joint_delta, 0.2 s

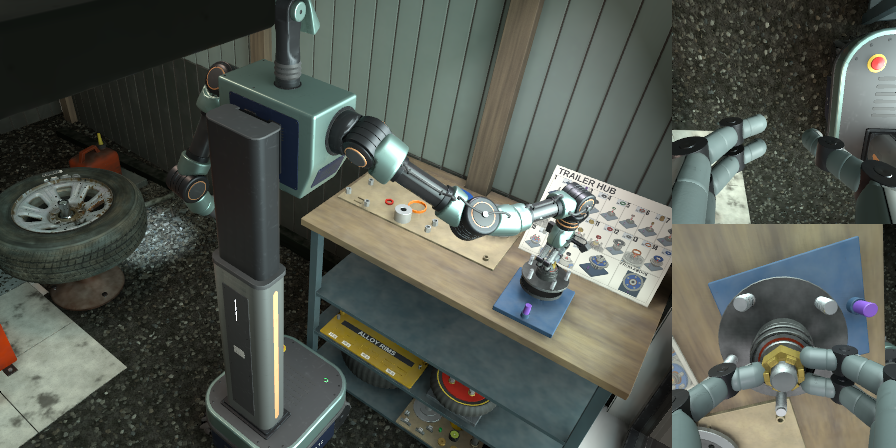R joints 24 56 56 50 -94 163, 438 -671 983, 0 1 -100, -98 19 1, 24, tips 0 -22 129, 12 20 130, -12 20 131. L joints -32 8 72 0 -41 89, 104 330 594, -2 12 -99, -8 -99 -12, 30, tips 0 24 145, 12 -23 147, -12 -23 147. Torso joints 821. Base. Camera -915 -857 2028, 64 45 -62, 61 -79 6

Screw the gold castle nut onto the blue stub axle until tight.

R496501505500504504485t500506497i500496499m500494498 L500500500500500500501t500500500i500500500m500500500 B500500500
